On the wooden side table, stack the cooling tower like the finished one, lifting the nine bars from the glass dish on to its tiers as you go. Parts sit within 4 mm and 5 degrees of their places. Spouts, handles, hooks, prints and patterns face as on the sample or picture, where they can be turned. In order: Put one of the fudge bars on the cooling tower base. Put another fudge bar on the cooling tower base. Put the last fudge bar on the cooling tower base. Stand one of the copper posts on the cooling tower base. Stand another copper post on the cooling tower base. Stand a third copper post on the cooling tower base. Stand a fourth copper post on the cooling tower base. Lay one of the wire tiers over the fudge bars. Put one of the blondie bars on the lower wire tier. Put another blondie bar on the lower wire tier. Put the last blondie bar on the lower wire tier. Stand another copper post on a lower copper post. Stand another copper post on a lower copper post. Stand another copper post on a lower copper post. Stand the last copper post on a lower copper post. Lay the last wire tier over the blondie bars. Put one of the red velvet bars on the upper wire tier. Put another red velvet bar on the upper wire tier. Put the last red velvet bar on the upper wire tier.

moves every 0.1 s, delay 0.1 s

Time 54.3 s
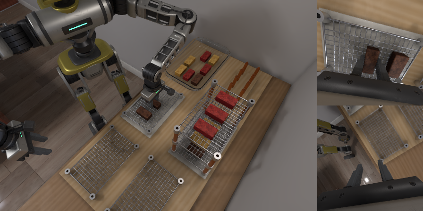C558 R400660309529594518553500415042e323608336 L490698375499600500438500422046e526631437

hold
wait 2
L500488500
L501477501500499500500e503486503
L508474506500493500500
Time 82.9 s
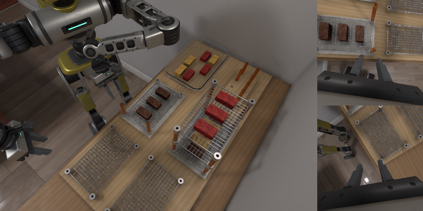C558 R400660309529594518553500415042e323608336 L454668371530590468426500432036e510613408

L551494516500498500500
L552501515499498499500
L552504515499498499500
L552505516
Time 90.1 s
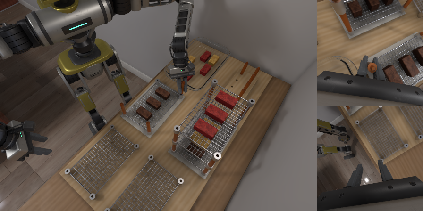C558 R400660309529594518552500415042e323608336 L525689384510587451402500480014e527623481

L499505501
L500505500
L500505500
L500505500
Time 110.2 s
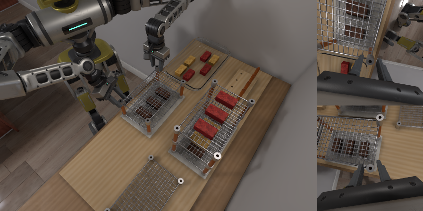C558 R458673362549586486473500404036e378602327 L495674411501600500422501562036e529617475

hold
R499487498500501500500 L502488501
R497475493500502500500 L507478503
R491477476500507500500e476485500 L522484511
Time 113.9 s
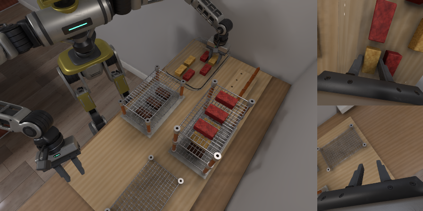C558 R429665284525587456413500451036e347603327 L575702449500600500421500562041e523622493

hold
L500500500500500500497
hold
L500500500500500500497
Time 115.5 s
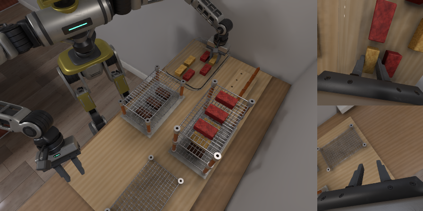C558 R429665284525587456413500451036e347603327 L574702449500600500422500562030e522622493

L497460497500495500500
L493452494500490500500
L486452487500486500500
L479458480500484500500
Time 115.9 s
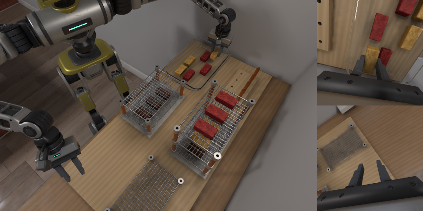C558 R429665284525587456413500451036e347603327 L572683447500600499415501553030e520620497

L473466473501483501500
L467474469500483501500
L464483466500484500500
L462489464500484500500
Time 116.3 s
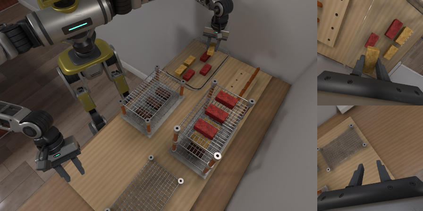C558 R429665284525587456413500451036e347603327 L559669435501600500405501530030e521619496

L462494463500483501500e508496484
Re500498501 L461497463500483501500e509494481
L461497463500483501500
L461495463500483500500
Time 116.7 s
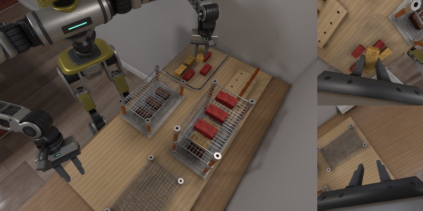C558 R429665285525587456413500451036e347602327 L542667419501600500400501506030e525617487

L461496463500483500500
L461497463500483501500
L462497463499483501500
L462496464499483500500
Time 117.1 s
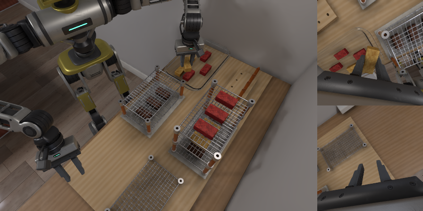C558 R429665285525587456413500451036e347602327 L524665402500600501402500480030e529615472

L461496464500483500500
L461496463500484500500e501490453
L462497463500483500500e498489454
L462496464500483500500
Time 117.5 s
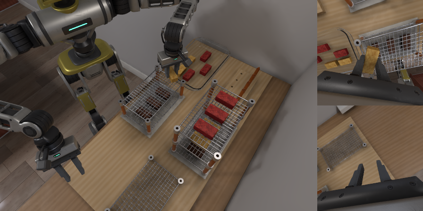C558 R429665284525587456413500451036e347602327 L507663386501600500410501456030e530611451

L462496464500483501500
L462497463499483501500
L462501464499484500500
L464507466500484500500
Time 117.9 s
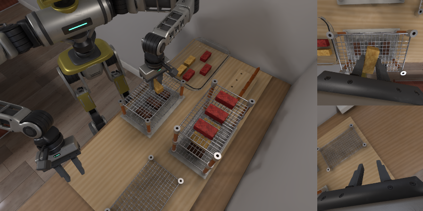C558 R429665285525587456413500451036e347602327 L489662370500600500424500435030e524609430

L474516475500486500500
L486522486499490500500
L495515495499494500500
L499505499
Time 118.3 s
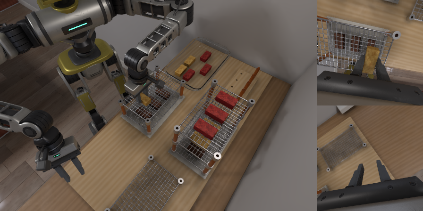C558 R429665284525587456413500451036e347602327 L479669361500600500438500422030e519612421

hold
hold
hold
hold
L500502500
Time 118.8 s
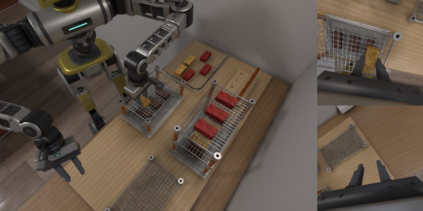C558 R429665284525587456413500451036e347602327 L479670361500600500438500421030e519612421

L499505501
L499507501500501501500
L500506501
L500504500
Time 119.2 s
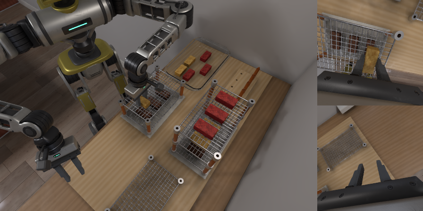C558 R429665284525587456413500451036e347602327 L479672361499600500438500422030e520613421

L500502500500500500518
L500500500
hold
hold
hold
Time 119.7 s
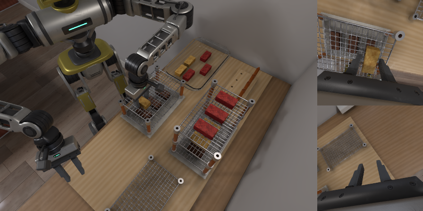C558 R429665284525587456413500451036e347602327 L479672361499600500438500422048e520613421

hold
L500488500
L501475502500501500500e499484502
L505467509500506500500
L512467517500511500500
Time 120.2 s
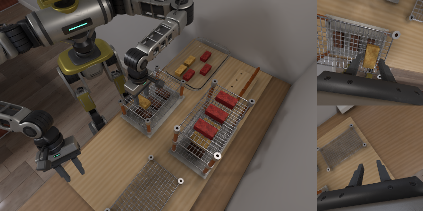C558 R429665284525587456413500451036e347602327 L480663363500600500435500424048e520608423

L519480528500515500500
L524496536500517500497
L527505538500518500500
L527509538501518500500
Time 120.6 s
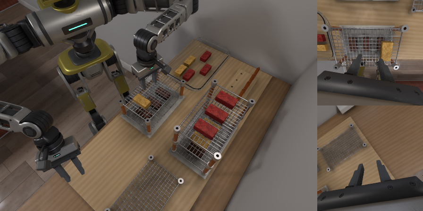C558 R429665285525587456413500451036e347602327 L490659377499600499418499443045e527608440

L526511538501517500500
L526511538500517500500
L526510538500518500500
L526510538501518499500
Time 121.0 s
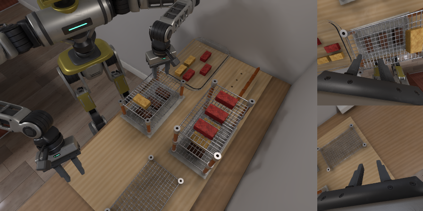C558 R429665285525587456413500451036e347602327 L502664394499600500406499467045e530613461

L526510538501518499500
L526510538500518500500
L526510538500518500500
L526510538500518500500
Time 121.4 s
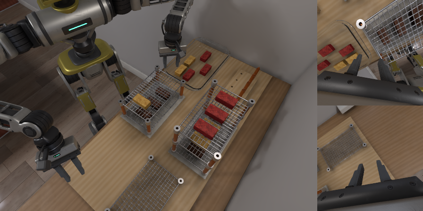C558 R429665285525587456413500451036e347602327 L514668411500600500400500494045e527617482

L526510538500518500500
L527510538500518500500
L527510538501518499500
L526511538501518499500
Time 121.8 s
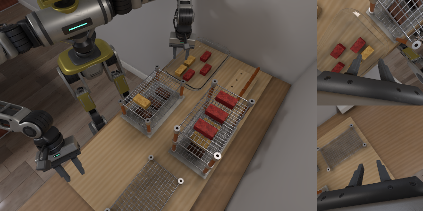C558 R429665285525587456413500451036e347602327 L525672426500600500402500518045e521619496

L526513537500518500500
Re499500500 L525517535500518500500e481505523
L522524531500518500500
L517530525500518500500
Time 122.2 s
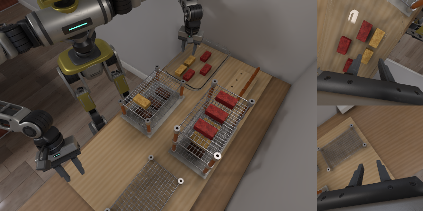C558 R429665285525587456413500451036e347602327 L537681443500600500412500547045e511621510

L511532517500515499500
L505527508500511499500
L502515502500506500500
L500505500500502500500
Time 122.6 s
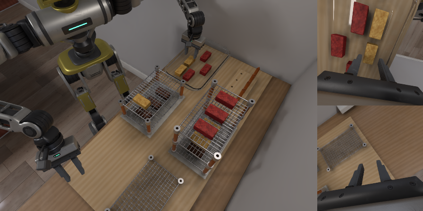C558 R429665284525587456413500451036e347602327 L540692448500600500421500561045e510620511

hold
hold
L500507499500500500500
L501514499
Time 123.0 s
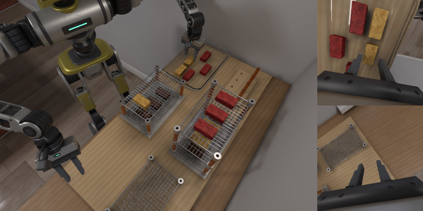C558 R429665285525587456413500451036e347602327 L540693448500600500421500562045e510620511

L501516500
L500516500
L499515499500501500500
L500512500
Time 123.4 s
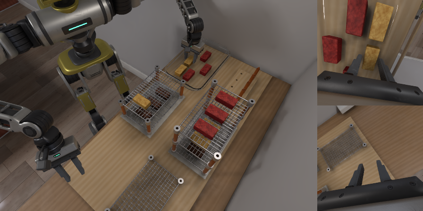C558 R429665285525587456413500451036e347602327 L540700448500600500422500562045e512620509

L500507501
hold
hold
L500499500500500500497
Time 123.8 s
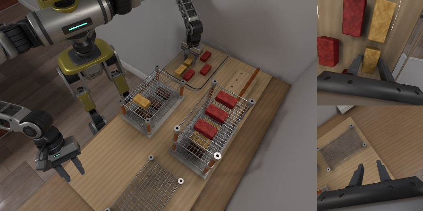C558 R429665285525587456413500451036e347602327 L540702448500600500422500562045e512620509

L500500500500500500496
hold
L500500500500500500497
hold
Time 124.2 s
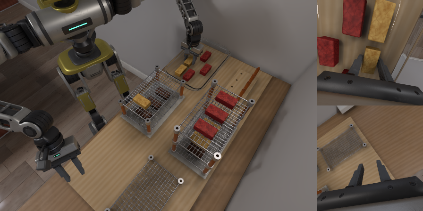C558 R429665284525587456413500451036e347602327 L540702448500600500422500562038e512620509

L500500500500500500497
hold
L500500500500500500497
hold
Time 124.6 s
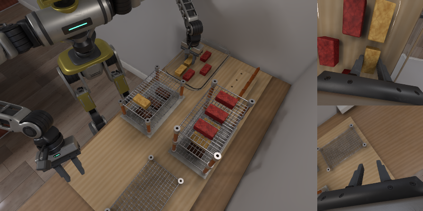C558 R429665284525587456413500451036e347602327 L540702448500600500422500562034e512620509

hold
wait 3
L500500500500500500497
L500500500500500500496
L500500500500500500509
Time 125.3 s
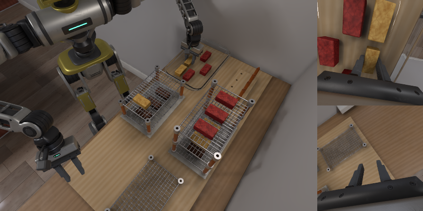C558 R429665284525587456413500451036e347602327 L540702448500600500422500562031e512620509

L500500500500500500497
hold
hold
hold
